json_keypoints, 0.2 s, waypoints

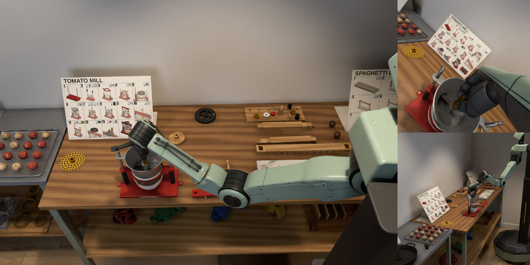R 368 665 1003, 0 0 -100, 96 26 0, 7, tips 20 41 149, 31 67 150, 8 68 149, -14 51 68. Base. Camera -423 375 1948, 70 7 -72, 8 -100 -2
{"arm": {"points": [368.4, 665.1, 1122.9, 355.2, 661.5, 1002.9, 381.5, 668.7, 1002.9], "thumb": [19.8, 41.0, 148.9], "index": [30.8, 66.8, 149.8], "middle": [8.0, 68.0, 149.4], "ring": [-14.2, 51.4, 67.7]}, "base": [0.0, 0.0, 0.000]}

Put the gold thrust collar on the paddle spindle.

{"arm": {"points": [368.8, 664.8, 1123.4, 354.3, 661.2, 1003.5, 382.4, 668.8, 1003.4], "thumb": [19.8, 39.9, 148.9], "index": [30.8, 67.8, 149.7], "middle": [8.0, 68.9, 149.4], "ring": [-14.3, 51.4, 67.6]}}
